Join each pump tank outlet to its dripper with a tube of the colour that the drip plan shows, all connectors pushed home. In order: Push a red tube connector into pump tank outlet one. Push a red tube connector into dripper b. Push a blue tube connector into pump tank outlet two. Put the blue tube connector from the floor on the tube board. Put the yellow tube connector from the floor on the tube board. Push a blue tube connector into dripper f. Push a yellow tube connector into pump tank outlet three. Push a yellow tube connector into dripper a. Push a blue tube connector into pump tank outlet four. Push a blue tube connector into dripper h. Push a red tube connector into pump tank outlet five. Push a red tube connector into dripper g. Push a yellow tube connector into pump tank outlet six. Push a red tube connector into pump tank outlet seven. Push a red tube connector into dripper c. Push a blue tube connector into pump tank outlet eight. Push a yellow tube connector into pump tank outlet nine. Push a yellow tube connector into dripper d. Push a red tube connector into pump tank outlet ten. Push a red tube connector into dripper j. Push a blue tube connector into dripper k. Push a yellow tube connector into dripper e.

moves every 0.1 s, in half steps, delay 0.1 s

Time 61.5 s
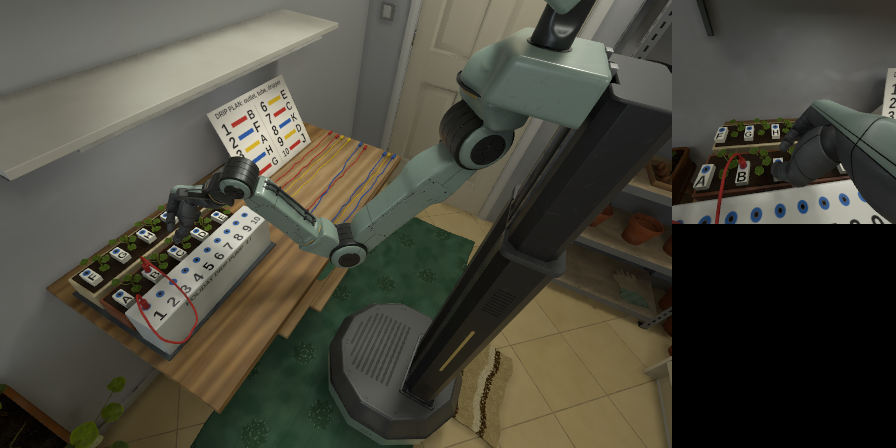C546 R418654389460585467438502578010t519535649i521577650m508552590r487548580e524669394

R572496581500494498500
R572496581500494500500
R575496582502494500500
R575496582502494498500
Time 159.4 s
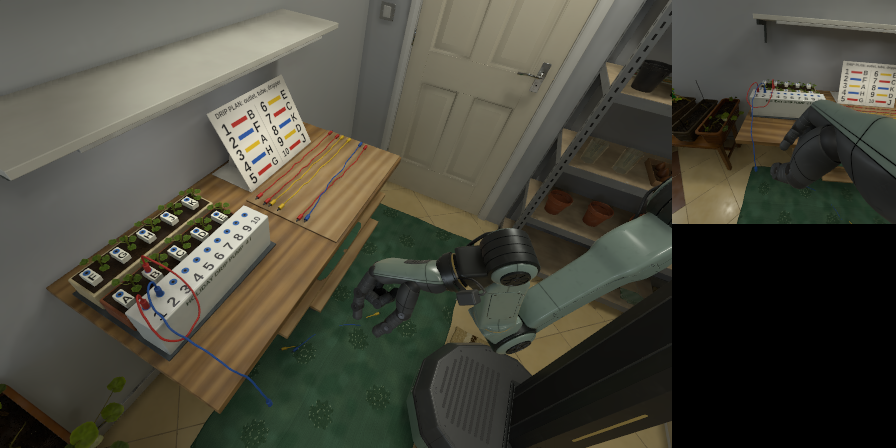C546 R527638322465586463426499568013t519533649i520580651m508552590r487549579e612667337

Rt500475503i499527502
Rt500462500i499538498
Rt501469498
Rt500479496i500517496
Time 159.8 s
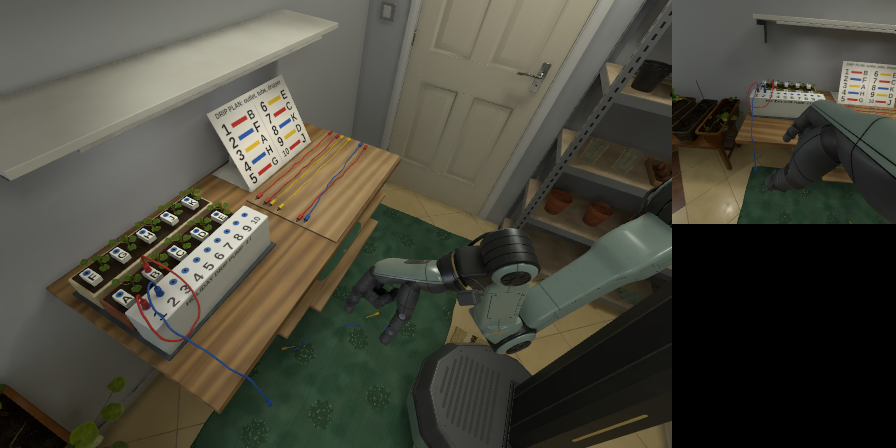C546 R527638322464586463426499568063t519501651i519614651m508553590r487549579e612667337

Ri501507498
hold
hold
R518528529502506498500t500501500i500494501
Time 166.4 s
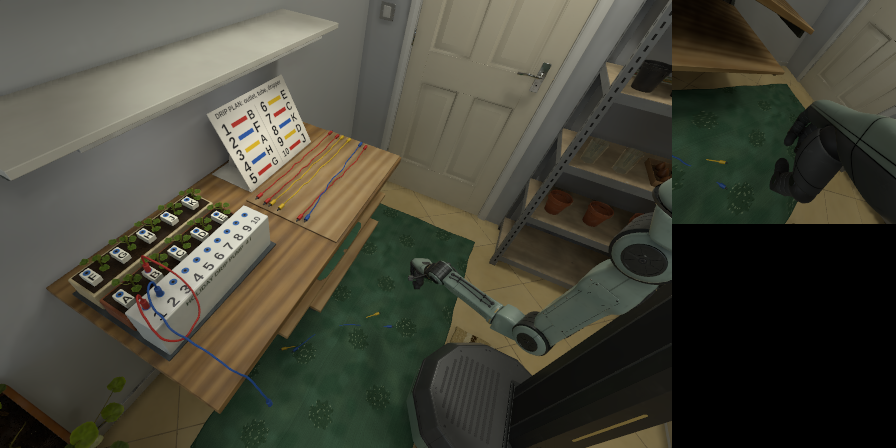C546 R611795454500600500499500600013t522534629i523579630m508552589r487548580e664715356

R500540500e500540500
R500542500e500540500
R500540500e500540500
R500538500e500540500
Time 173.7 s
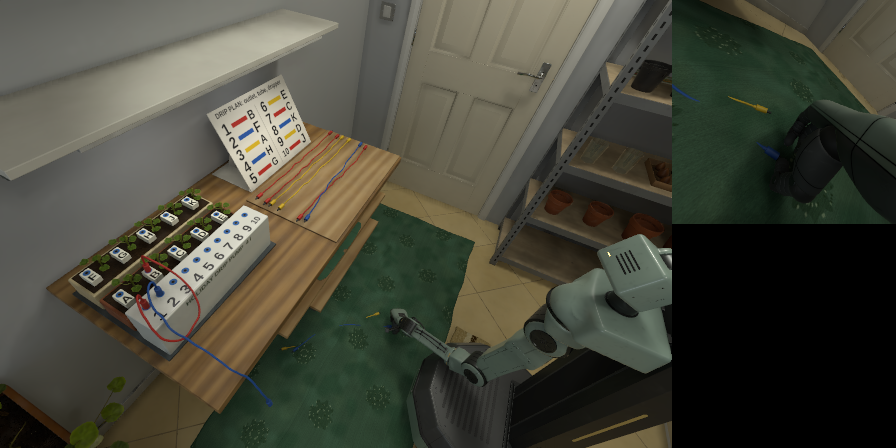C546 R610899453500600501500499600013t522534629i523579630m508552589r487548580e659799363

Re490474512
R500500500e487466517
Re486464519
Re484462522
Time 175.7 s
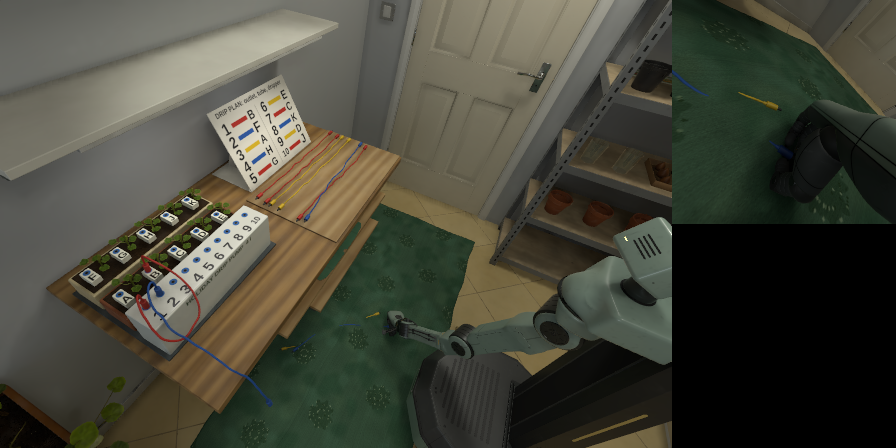C546 R607905453500600500500500600013t522534629i523579629m508552589r487548580e645780380

Rt501502500i500500501
Rt500505500i500496501
hold
hold
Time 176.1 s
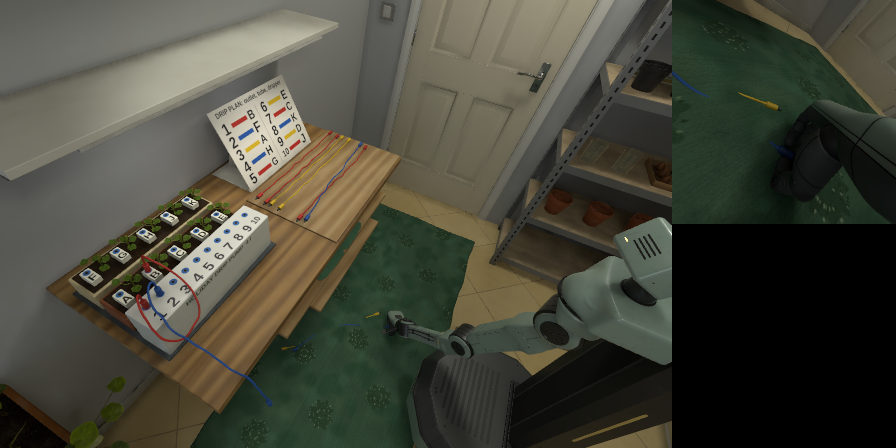C546 R607905453500600500500500600008t522538629i523577630m508552589r487548580e644780381

Ri500496501
Ri500496501
Rt500501500i500496501
Rt500502500i500495500
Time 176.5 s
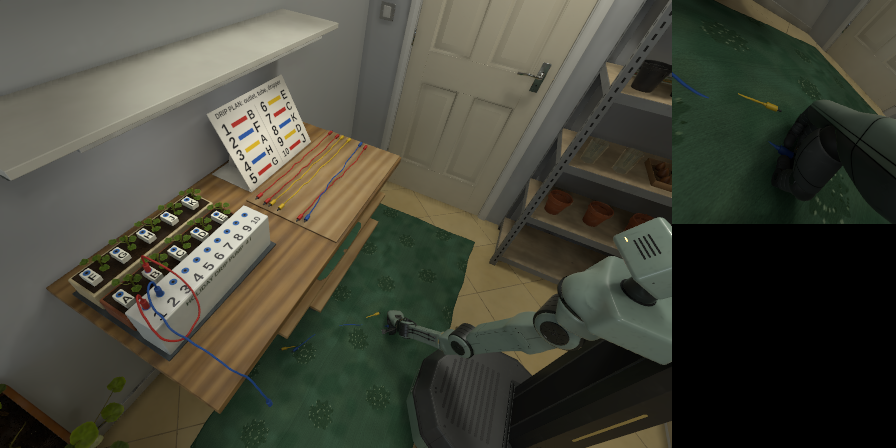C546 R607905454500600500500500600005t522539629i524574630m508552589r487548580e644780381

Rt500503500
Rt500503500i500495500
Rt500499500i500500501
R503504495t500501499i500498499m500500499r500500499
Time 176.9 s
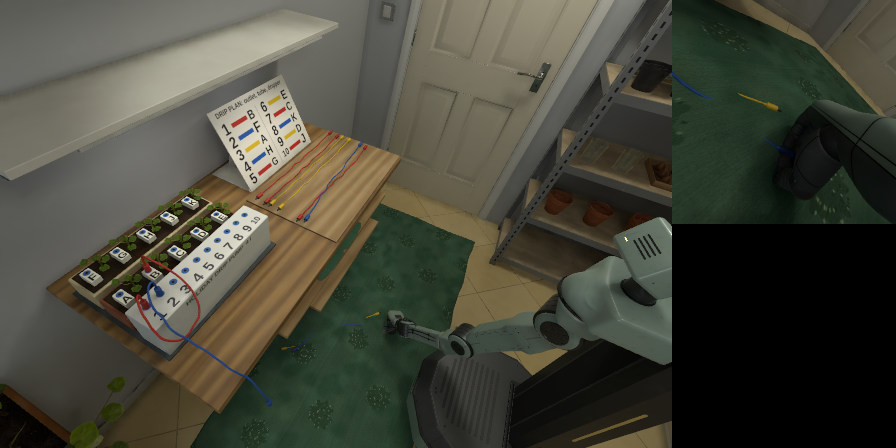C546 R607905454500600500500500600002t522541629i524571630m508552589r487548580e644780381

Rt501502498i501497499m500500496r500500496
hold
Rt501503499m500500496r500500496
Rm500500496r500500497
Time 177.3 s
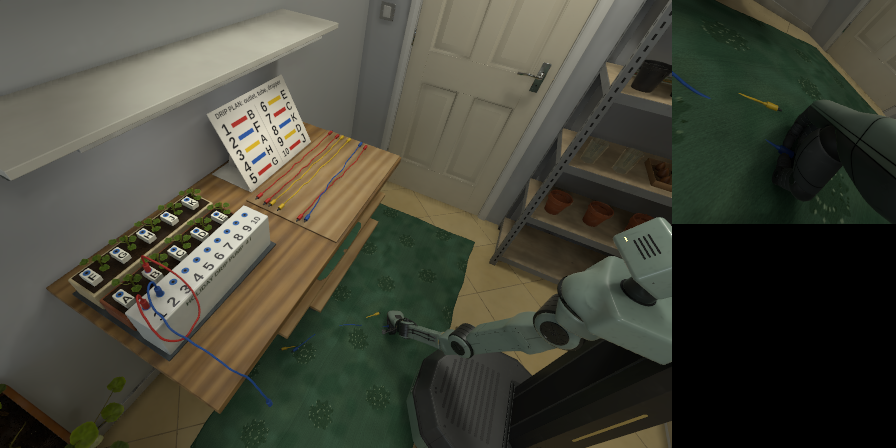C546 R607905453500600500500500600001t522541628i525571630m508552585r487548575e644780380

Rm500500496r500500497
Ri500497499m500500496r500501497
R502500498m500500496r500501497
R502494498
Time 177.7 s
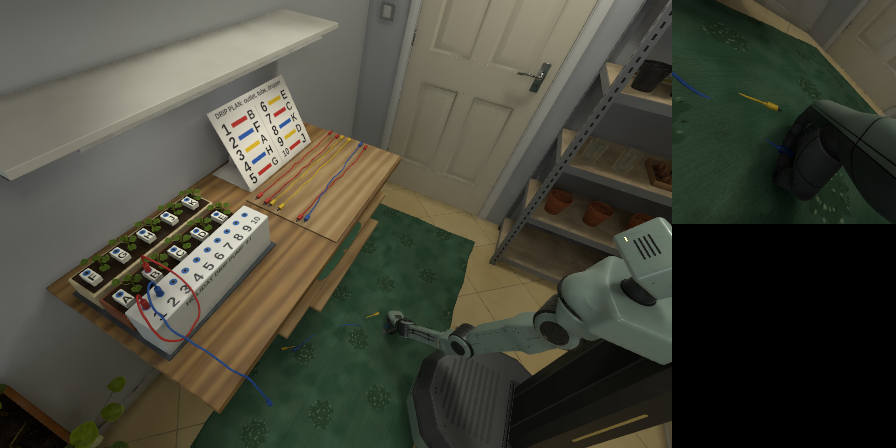C546 R607905453500600500500500600001t522542628i524571630m508553580r487549571e645781380

R500488500m500501498r500501498
R500484502
R500484502
R500486500
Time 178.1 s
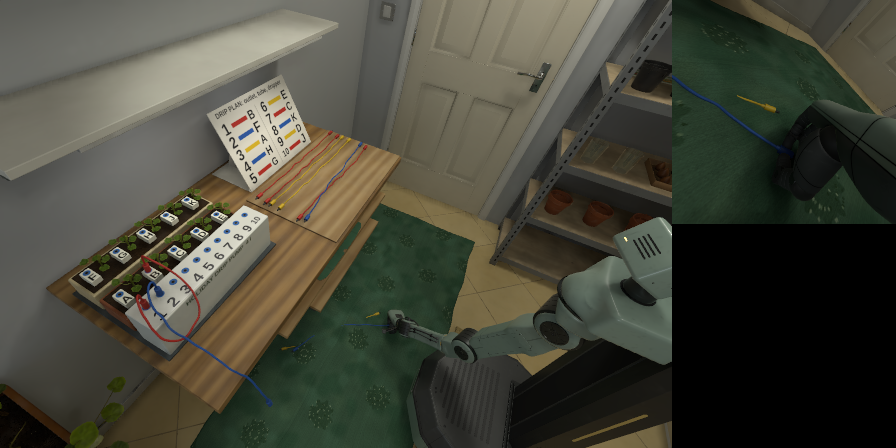C546 R607902453500600500499500600001t522542628i524571630m508553578r487550569e648782376

R500486500
R498484500
R500478500
R500468502
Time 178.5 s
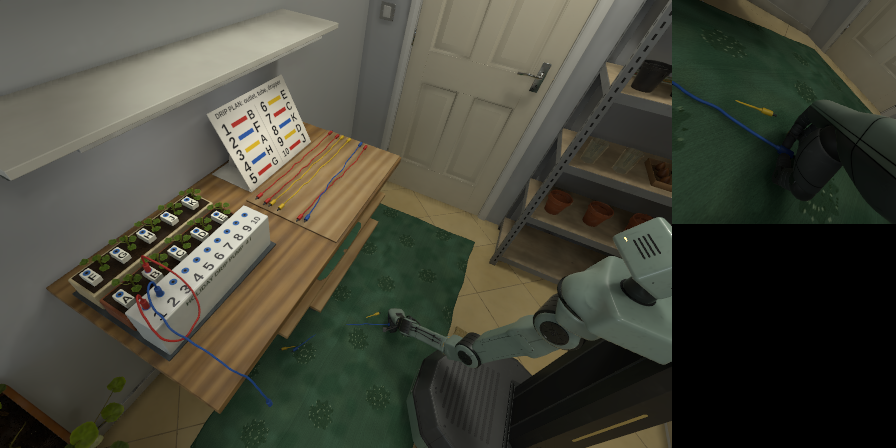C546 R607898453500600500499500600001t522542628i524571630m508553578r487550569e651784372

R500460500
R500458500
R500458500
R500458500
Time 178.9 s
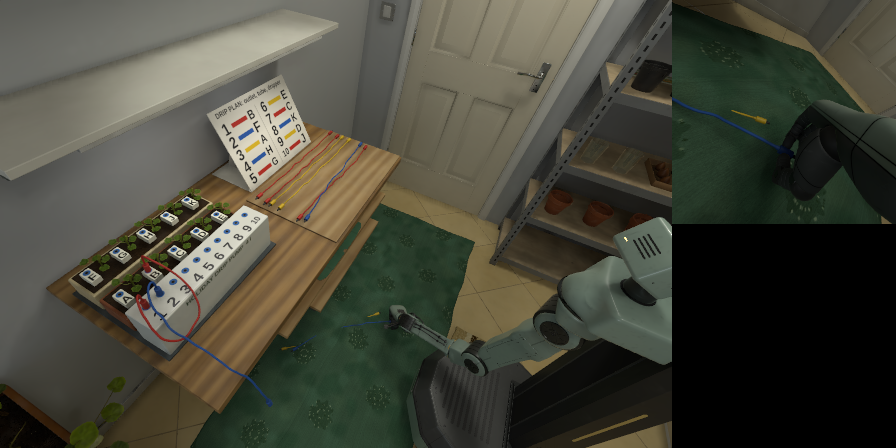C546 R607888453500600500499500600001t522542628i524571630m508553578r487550569e656786365

R500458500
R500460500
R500468500
R500486500
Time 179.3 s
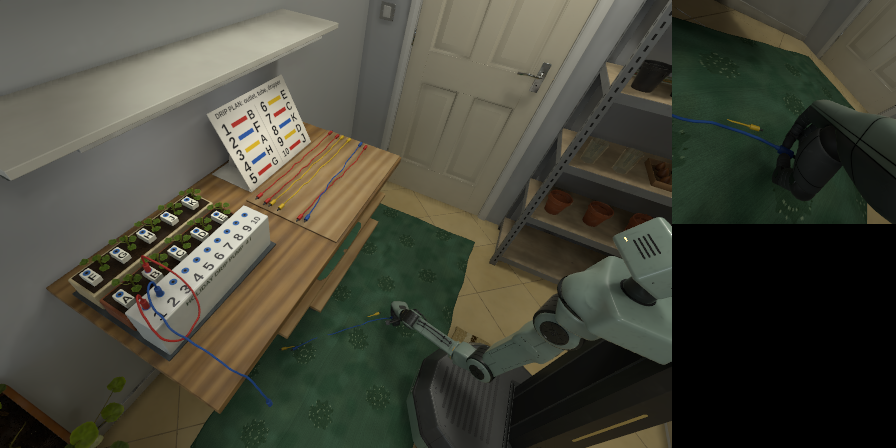C546 R607880453500600500499500600001t522542628i524571630m508553578r487550569e659786361

R500498500
hold
hold
hold
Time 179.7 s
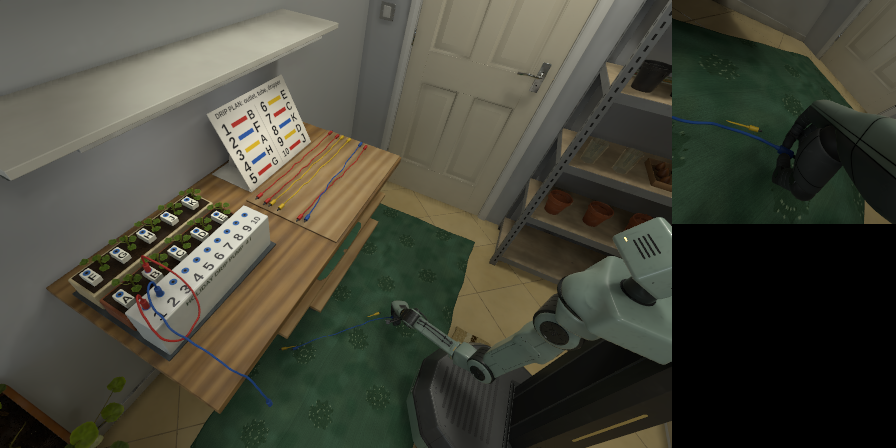C546 R607880453500600500499500600001t522542628i524571630m508553578r487550569e659786361

hold
hold
R500496500
R500492500e500492500
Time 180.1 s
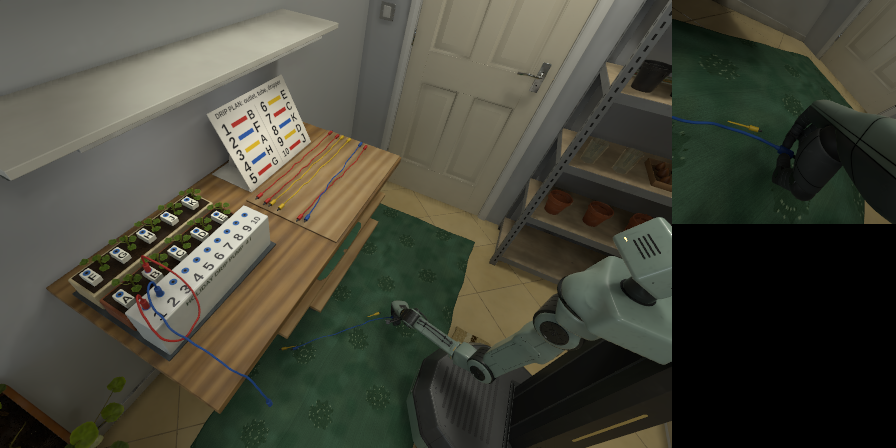C546 R607879453500600500499500600001t522542628i524571630m508553578r487550569e659786361

R500486500e498482500
R500478500e498476502
R500472500e500472500
R500466500e500466500
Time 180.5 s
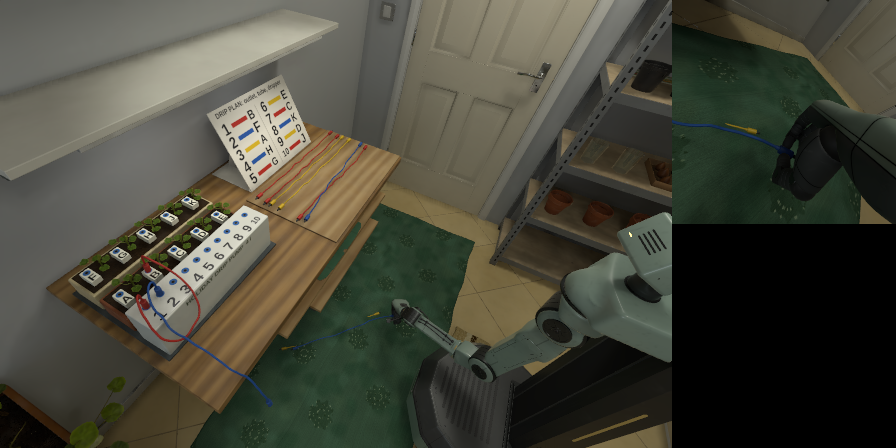C546 R607875453500600500499500600001t522542628i524571630m508553578r487550569e659781361

R500462500e500462500
R500456500e502460500
R500450500e503460497
R500450500e502460498
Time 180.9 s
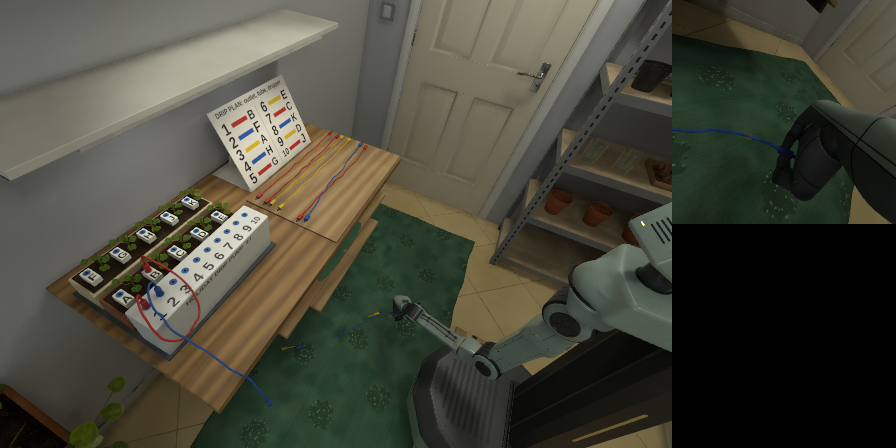C546 R607865453500600500499500600001t522542628i524571630m508553578r487550569e660773361

R500458500e500460500
R500460500e500460500
R500460500e500460500
R500460500e500460500
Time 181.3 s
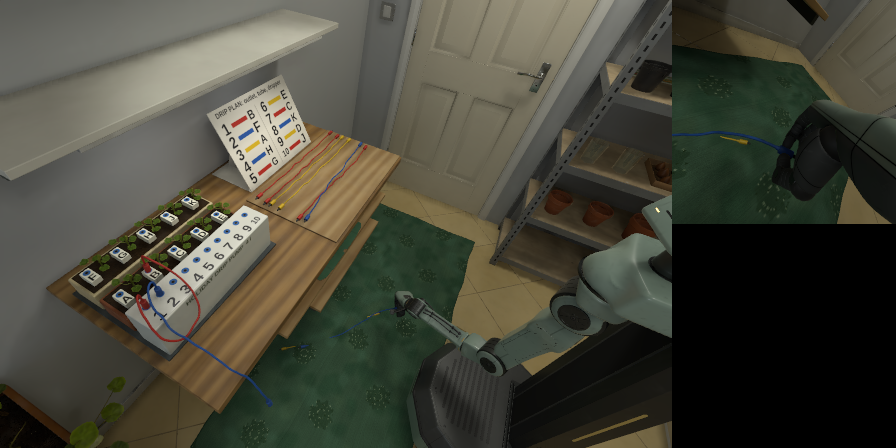C546 R607855453500600500499500600001t522542628i524571630m508553578r487550569e660764360

R500462500e498460502
R500462500e500460500
R500462500e500460500
R500460500e500460500
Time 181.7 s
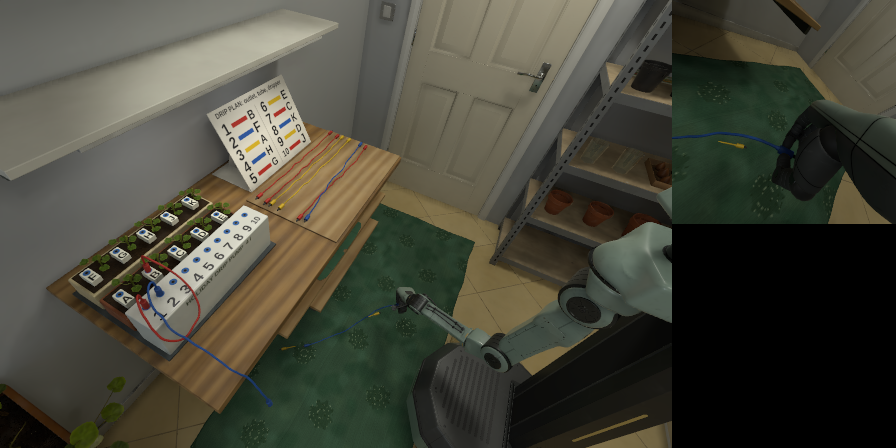C546 R607846453500600500499500600001t522542628i524571630m508553578r487550569e660755360

R500460500e500460500
R500458500e500460500
R500460500e500460500
R500462500e500460500
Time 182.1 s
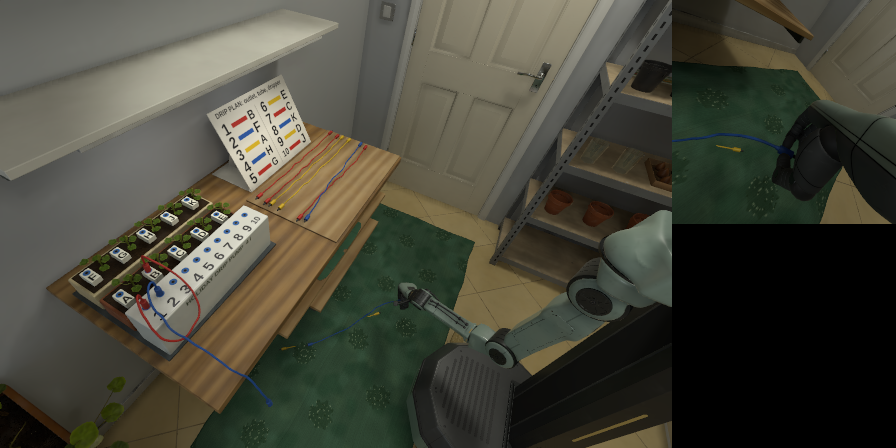C546 R607837453500600500499500600001t522542628i524571630m508553578r487550569e660746360

R500462500e500460500
R500460502e500460500
R500460502t500502500i501496499r500501500e500460500
R500458500e500460500
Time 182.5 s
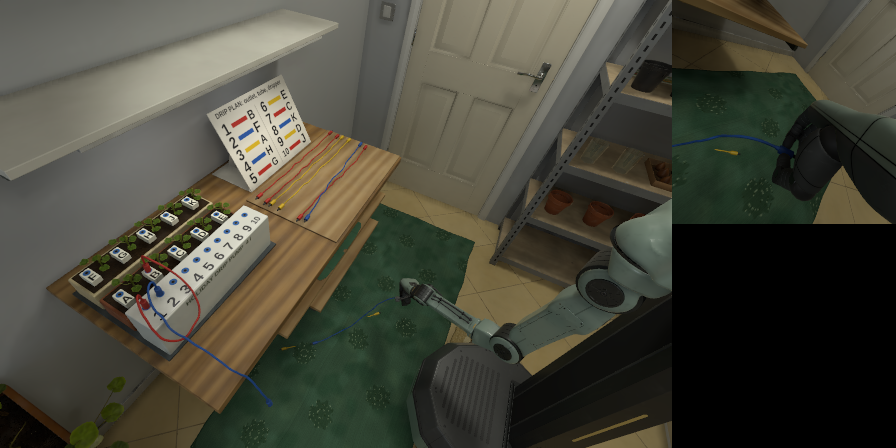C546 R607828453500600500499500600001t522541628i524570630m508553578r487550569e660737361

R500458500e500460500
R500462500t500504498i500496498e500460500
R500464500e500460500
R500458500e500460500
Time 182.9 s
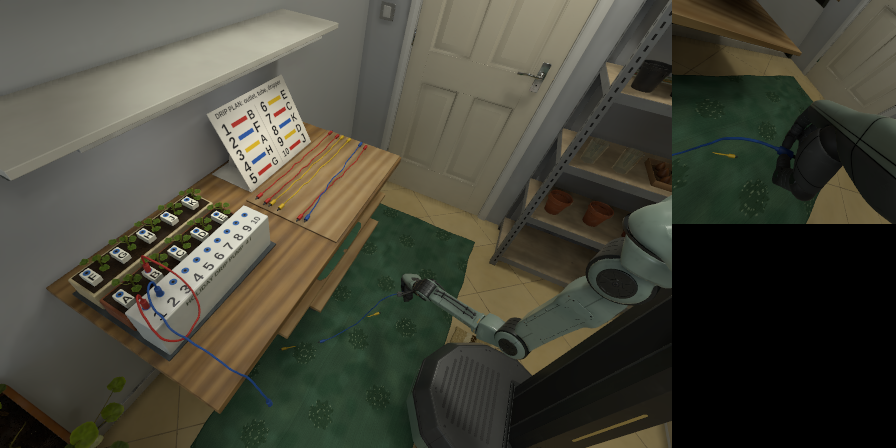C546 R607820453500600500499500600001t522541628i524570630m508553578r487551569e660728361

R500458500e500460500
R500460500e500460500
R500462500e500460500
R500460500e500460500
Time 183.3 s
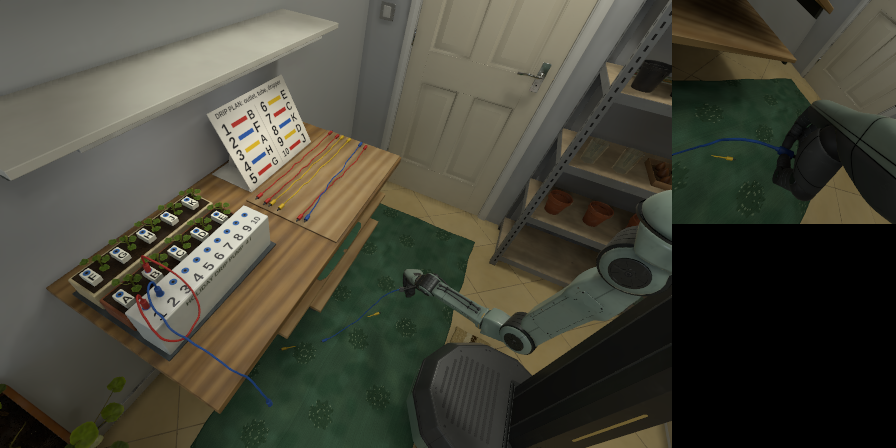C546 R607810453500600500499500600001t522541628i524570630m508553578r487551569e660719361

R500458500e500460500
R500458500e500460500
R500462500e500460500
R500462500e500460500
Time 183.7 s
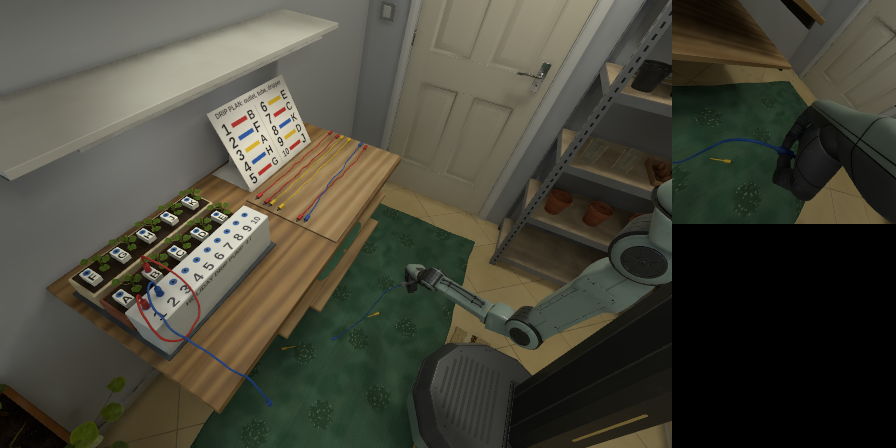C546 R607801453500600500499500600001t522541628i524570630m508553578r487551569e660710361

R500460500e500460500
R500460500e500460500
R500460500e500460500
R500460500e500460500
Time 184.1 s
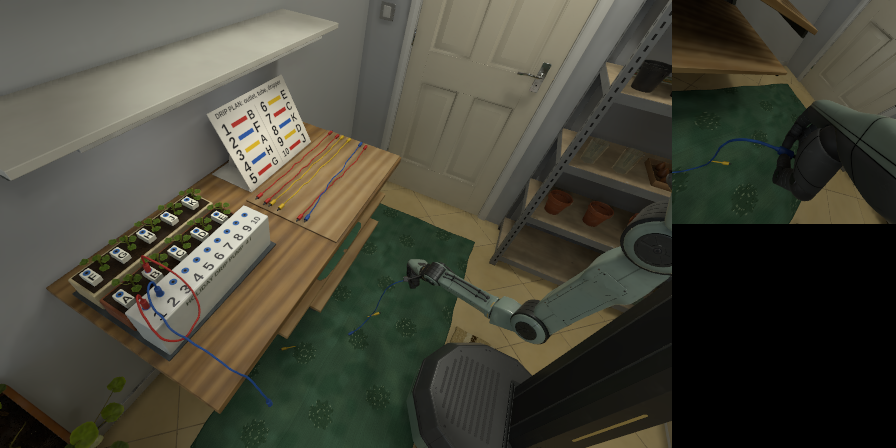C546 R607793453500600500499500600001t522541628i524570630m508553578r487551569e660701361

R500460500e500460500
R500460500e500460500
R500464500e498460500
R500470500e497460503
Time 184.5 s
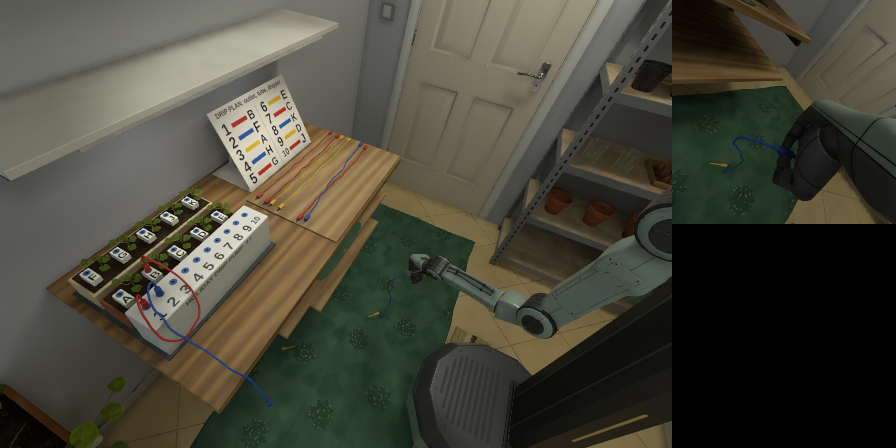C546 R607784453500600500499500600001t522541628i524570630m508553578r487551569e660692361

R500476500e497464505
R500482500e498476502
R500488500e500488500
hold
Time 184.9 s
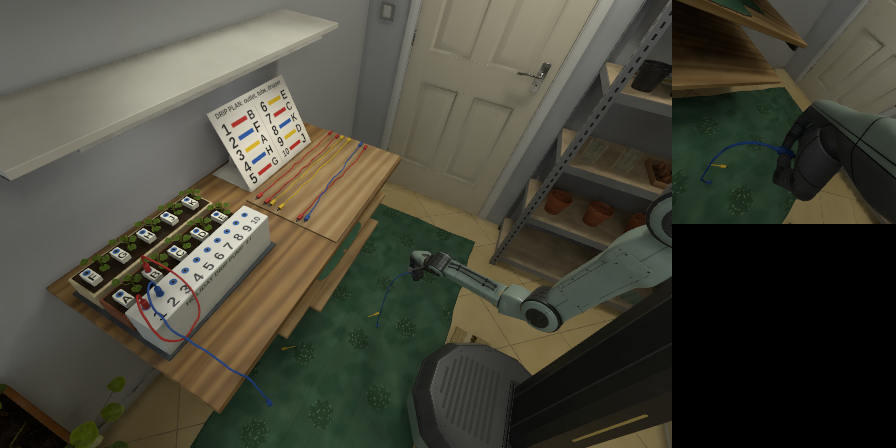C546 R607780453500600500499500600001t522541628i524570630m508553578r487551569e659686361

hold
hold
hold
hold
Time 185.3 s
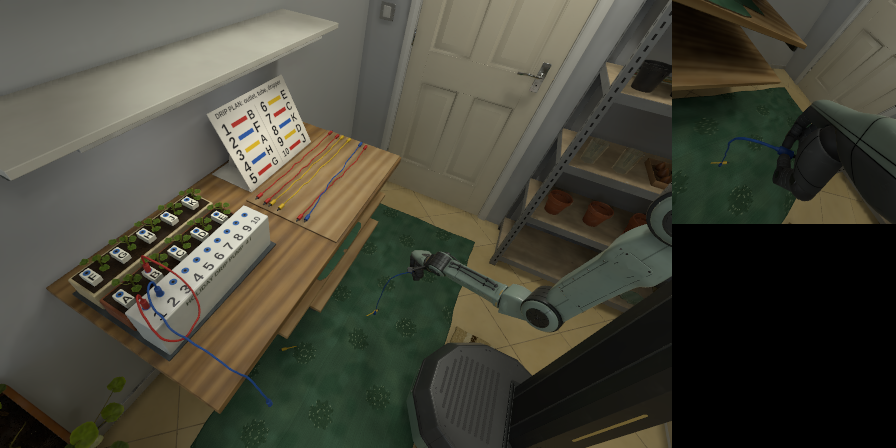C546 R607780453500600500499500600001t522541628i524570630m508553578r487551569e659686361

hold
R496458493502490498500
R493416487505478493500
R490400484505472493500
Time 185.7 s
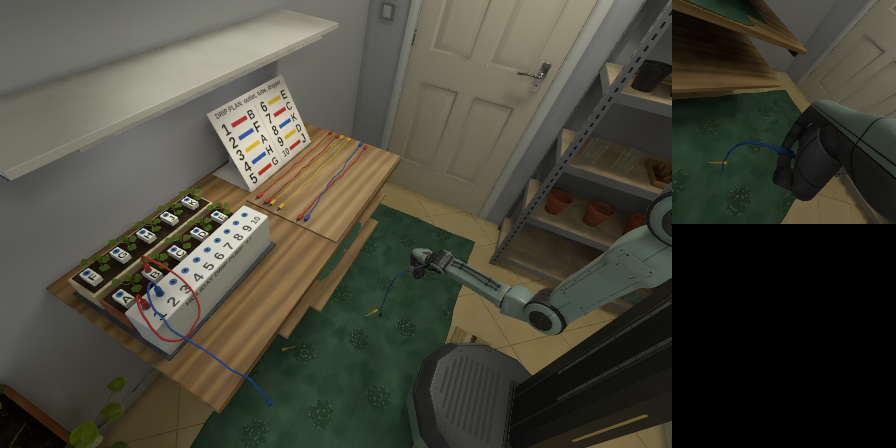C546 R606771452502600502491499600001t522541628i524570630m508553578r487551569e662687357

R490398484505470493500
R490396484504470491500
R490396484504472491500
R490396484504472491500
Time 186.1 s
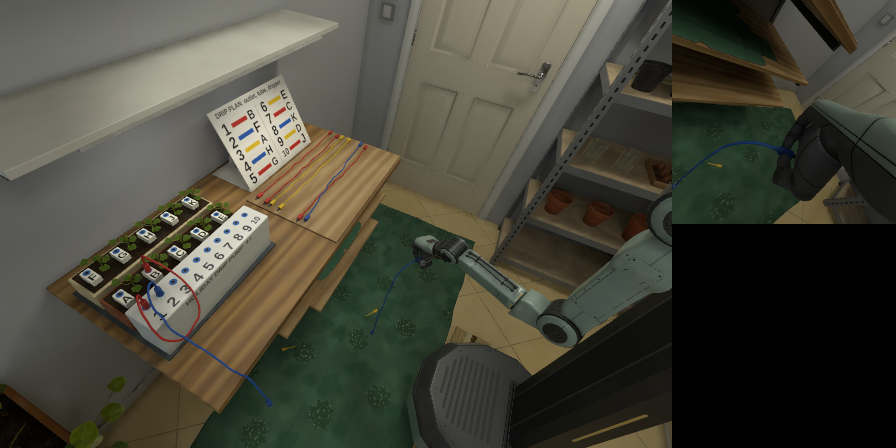C546 R604748449508599507470496595001t522541628i524570630m508553578r487551569e668687350

R490396484504470491500
R490396482504472491500
R488398480505474493500
R483398479505476493500t501503499
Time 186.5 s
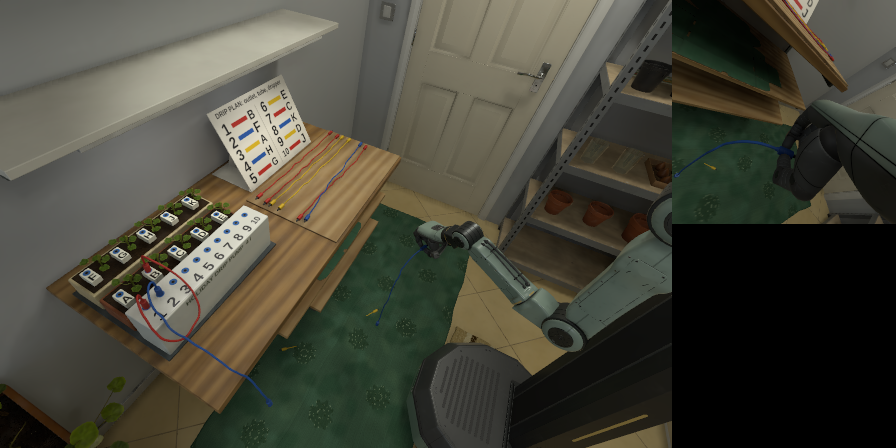C546 R602725445511598513450494586001t522541628i524570630m508553578r487551569e669687349

R481398479507478492500
R479400478507480492500
R477400476507482492500
R474400475507484494500
